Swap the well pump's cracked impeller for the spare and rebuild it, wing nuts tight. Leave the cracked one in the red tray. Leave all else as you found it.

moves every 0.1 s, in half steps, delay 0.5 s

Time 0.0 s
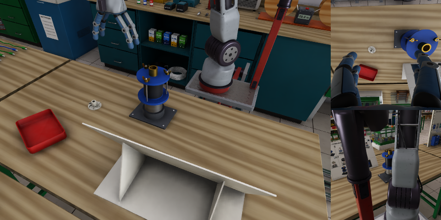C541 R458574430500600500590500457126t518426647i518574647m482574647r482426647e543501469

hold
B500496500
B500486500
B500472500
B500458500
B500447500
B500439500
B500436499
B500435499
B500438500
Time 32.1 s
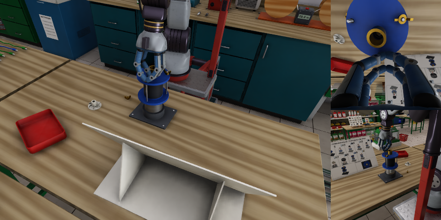C541 R488594403491598481590500457000t518495644i518506646m482506645r482495645e515498499

R517500461t500501500i500498500
R535502465i500500501m500497500r500501501
R547502475t500497500m500497500r500503500
R551502489m500496500r500504500
R544502505t500501499i500501500m500498498r500502498
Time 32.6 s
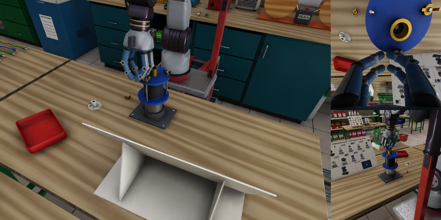C541 R478594403492598481590499457002t519490646i518508647m482511647r482490646e514498498

R528500520t500506498i500493496m500493496r500507496
R510500534t501514495i500486493m500487493r500513493
R487498537t501513495i500486493m500486493r500514493
R469502540i500488494
R459502533t502508496i500489494m500488494r500512494
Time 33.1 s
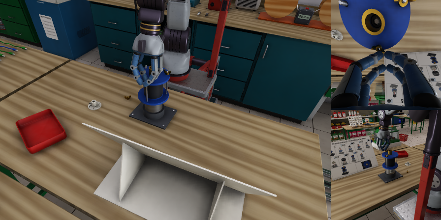C541 R488594397491598481590500457003t518486647i518505647m482508647r482492647e514498494

R452502526
R454502515t503499499i500483492
R464506489i500480491
R485508472t500497502i500483493m500492496r500508496
R500508462t500496503i500484495m500495498r500505498
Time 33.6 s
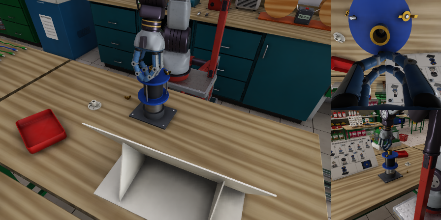C541 R486594402491597479590499457000t515497644i518506646m482506645r482494645e515498500

R517506458i500484495
R528504458t500499501m500494498r500507498
R534504466t500503499i500490497m500492497r500508497
R536502479t500507497i500493497m500490496r500510496
R528500499t500508497i500502501m500495498r500505498
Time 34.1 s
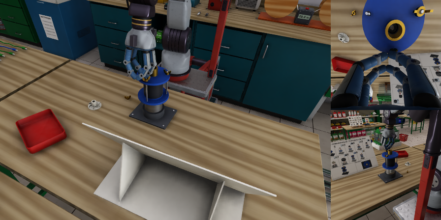C541 R481593403493598482590498457000t518497642i518511647m482506645r482494645e514498497

R518502522t500517494i500497498m500489495r500511495
R499502534t502522492i500495497m500487493r500513493
R480502536t502523492i500493497m500485493r500515493
R465502533i500495498m500486493r500514493
R456504524t503511496i500496499m500490496r500510496
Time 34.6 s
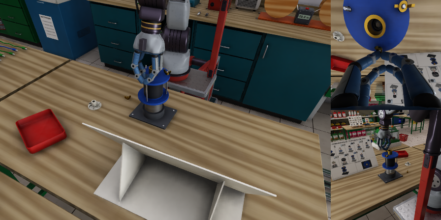C541 R487594398491598482590501457000t518481649i518496642m482506645r482494646e514498495

R455510507i500491496m500488495r500512495
R463510490t501507496i500485493m500487494r500513494
R481512477t500501499i500488495m500494497r500506497
R497512465i500485495
R515512460t500498501i500485495
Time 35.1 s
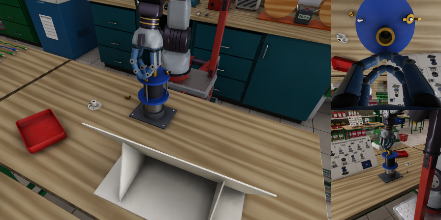C541 R484593404491598480590500457000t517492646i518502645m482506645r482495645e515497501

R527510459
R534508466t500502499i500489497m500492497r500508497
R539504479t500507498i500492498m500491496r500509496
R528502496t500509497i500500501m500493497r500507497
R518504519t500517494i500496498m500488495r500512495
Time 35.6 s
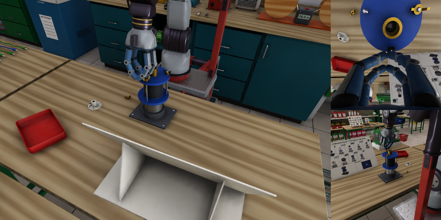C541 R482593401493598483590499457000t518495644i518508646m482506646r482494646e514498497

R509496522t501518493i500499499m500491495r500509495
R511482515t502513495i500508502m500498498r500502498
R504476504505512494500t502508497i500517505m500505501r500494501
R489482506517526491500t501500499i500517504m500507501r500492501
R478492509524534486500i500512503r500494501
